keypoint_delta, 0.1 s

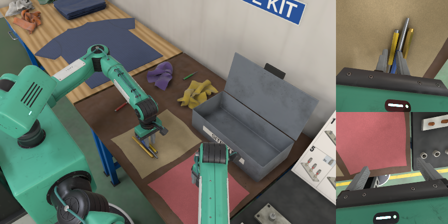R 113 857 463, 0 100 0, 62 0 -78, 110. L -99 984 777, 0 100 0, -79 0 -62, 20. Base. Camera 1012, -1 71 70, 100 2 0

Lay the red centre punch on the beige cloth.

R500500500500500500500500500 L498484501500500500499500501 B500500500
